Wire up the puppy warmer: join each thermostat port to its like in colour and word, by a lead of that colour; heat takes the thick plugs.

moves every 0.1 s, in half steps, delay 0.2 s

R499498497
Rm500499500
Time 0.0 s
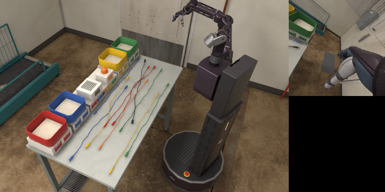C545 R572736696500600500431500572081t513490603i518589604m503590605r489590602l476588586e648710652

Ri498500500m500484499r500491501l500498501
Ri496500500m500463488r500464495l502480506
Ri496500500m501454468r502447472l505455497
Rm502466464r502458456l506449473
Rm501486474r502482464l503470461
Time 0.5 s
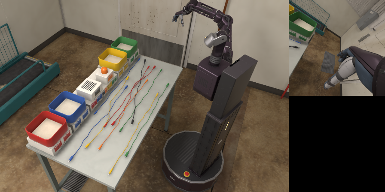C545 R572736696500600500431500572068t513490603i514589604m504551591r490551595l479564591e648710652

Rl502491469
Rm500499494l500500489
Rt500501500i499498500r500501496l500500496
R499492497t500508501i499491499
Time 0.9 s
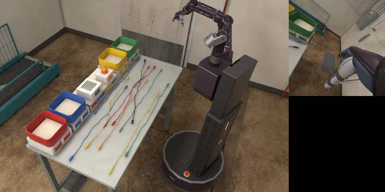C545 R572736696500600500431500572060t513490603i513588604m505537564r492533559l482532552e648710652

R500480496t500512496i500488492
R500478496t500514490i500489489
Rt500512487i500491488
Rt500511490i500490493
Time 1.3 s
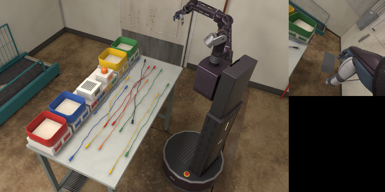C545 R572734695500600500431500572040t513503600i513573598m505536563r491534556l482532550e647709652

Rt500511495i501490497
Ri501496499
Rt501509498i501492497m500500498r500500499l501500499
Rt500502500i500497500m501500500r500499500l501500500
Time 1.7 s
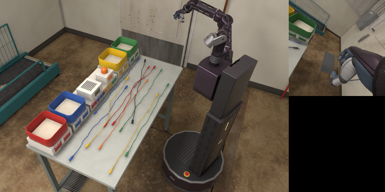C545 R572733695500600500431500572021t513516591i514562591m505536563r491534556l482532550e647709652

R500498496
Rt501499501m500500501
Rt501505499i501493498m500500499r500500499l500500499
Rt502516494i503483492m500500497r500500498l500500498
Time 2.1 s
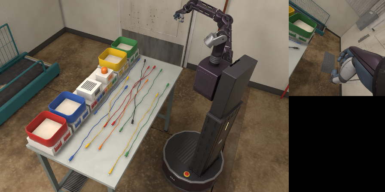C545 R572733695500600500431500572017t514519591i514559591m505536563r492533556l482532550e647709652

R499498497t500499500i500502501m500501500r500501500l500501500
Rt500495502m500500501l500500501
Rt499492503i498510504r500500501l500500501
R499492497
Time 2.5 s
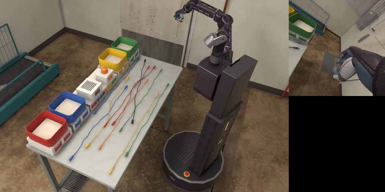C545 R572733695500600500431500572013t514522590i514558591m505537562r492534555l482533550e647709652

R499484497e500484500
R500472496e502472501
R500462496e504460502
R500454496e502456501
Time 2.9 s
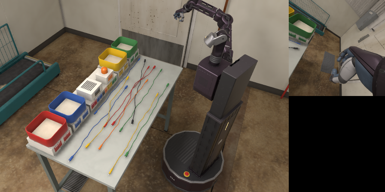C545 R572730695500600500431500572016t514520591i514559592m505536562r492534556l482533550e647706652

R499444497e498450499
R499440497e496450498
R499444497e498452499
R499450497e500454500
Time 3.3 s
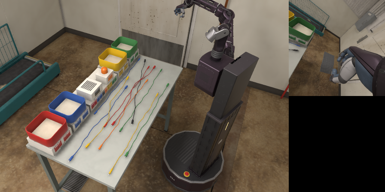C545 R572720695500600500431500572016t514520591i514559592m505536562r492534556l482533550e647697651

R501454498e502454501
R499454497e502454501
R500452496e502452501
R500450496e502452501
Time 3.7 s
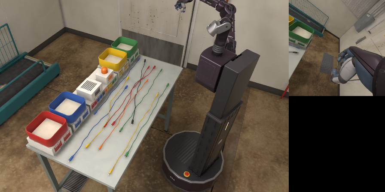C545 R572711695500600500431500572016t514520591i514559592m505536562r492534556l482533550e647688651

R500450496e502452501
R499448497e500452500
R499450497e500452500
R499450497e500454500
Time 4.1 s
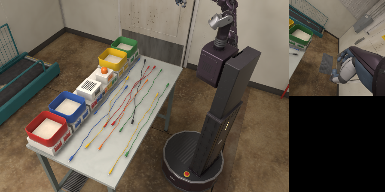C545 R572701695500600500431500572016t514520591i514559592m505536562r492534556l482533550e647678651

R499452497e502454501
R499452497e502454501
R502452496e503452499
R502454496e503456499
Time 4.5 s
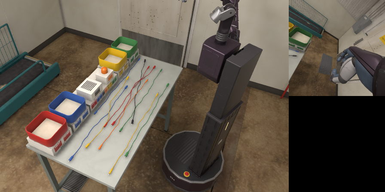C545 R572690695500600500431500572016t514520591i514559592m505536562r492534556l482533550e647669652

R500454496e502458501
R499454497e502456501
R499452497e502454501
R499454497e502454501
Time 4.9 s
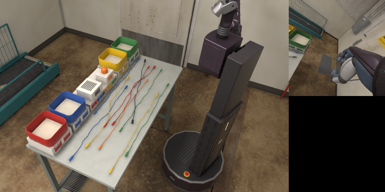C545 R572683695500600500431500572016t514520591i514559592m505536562r492534556l482533550e647660651

R500460496e504458502
R500472496e506466502
R500484496
R499494497
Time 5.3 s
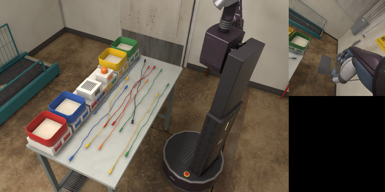C545 R572675695500600500431500572016t514520591i514559592m505536562r492534555l482533550e647651652

hold
hold
hold
hold
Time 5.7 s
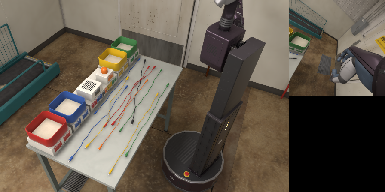C545 R572675695500600500431500572016t514520591i514559592m505536562r492534556l482533550e647651652

B503499507
B510499520
B518498537
B525497551
B529496561
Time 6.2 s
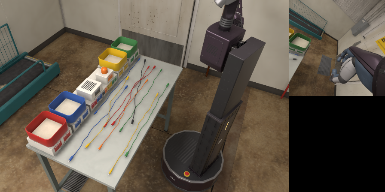C545 R566674694499600500428500570016t514520591i514559592m505536562r492534555l482533550e639651656

B533496568
B535496572
B535497573
B532497567
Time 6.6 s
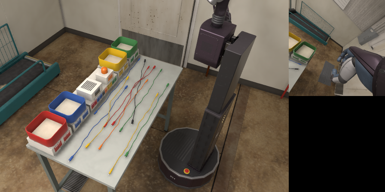C545 R524675692500600500415500553016t514520591i514559592m505536562r492534555l482533550e607651669

B529497560
B524497550
B517498537
B509499520
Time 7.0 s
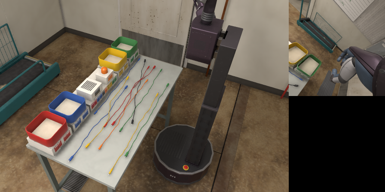C545 R493675683500600500407500538016t514520591i514559592m505536562r492534555l482533550e577650674

hold
hold
hold
hold
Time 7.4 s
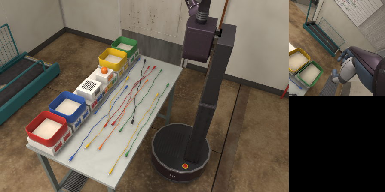C545 R484675679500600500406500533016t514520591i514559592m505536562r492534555l482533550e571650674

hold
hold
hold
hold
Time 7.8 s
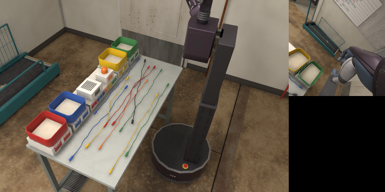C545 R484675679500600500406500533016t514520591i514559592m505536562r492534555l482533550e571651674

hold
R500500496
R495508491496500500500
R491518485488502502500
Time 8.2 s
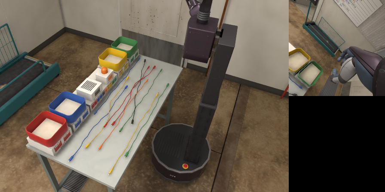C545 R485675679500600500406500533016t514520591i514559592m505536562r492534555l482533550e571651674

R487530479480504501500
R481540473476506501500
R478552465467508501500
R474560457461510501500
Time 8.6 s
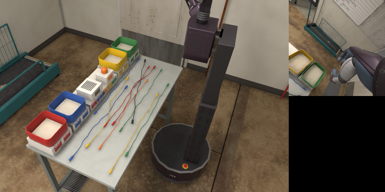C545 R482679676500600491406503535016t514520591i514559592m505536562r492534555l482533550e569653675

R474568453452514500500
R474574448446518499500
R475580444439522496500
R477584441433528494500e486566514
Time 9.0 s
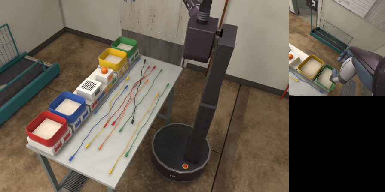C545 R477691667498593464409513540016t514520591i514559592m505536562r492534555l482533550e566661677

R479586441428534490500e490574513
R482588445424540486500e491576511
R485590448417544481500e496580509
R490592457413550475500e503582508
